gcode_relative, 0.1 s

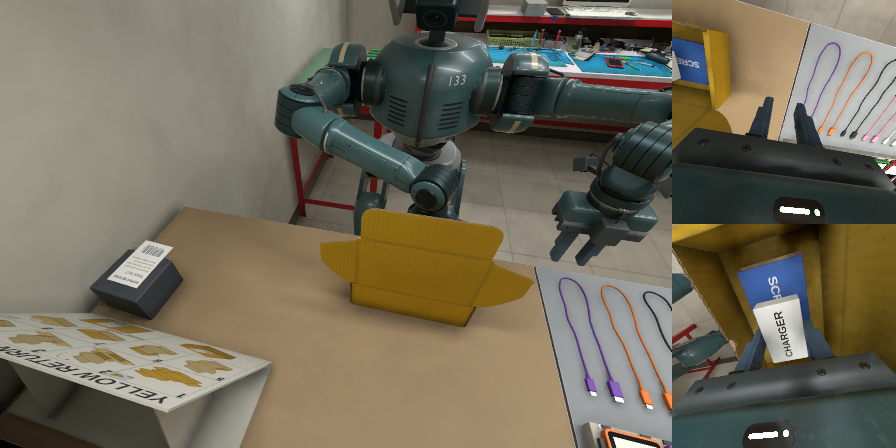R 477 35 78, 0 0 -100, 100 1 0, 51. L 464 285 172, -1 0 -100, 0 100 0, 30. Base. Camera 901 -9 606, -68 -20 -71, -26 97 -2

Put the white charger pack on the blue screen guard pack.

T1 G91 G1 X0.0 Y0.0 Z-6.6 A0.0 B0.0 C0.0 S48.6
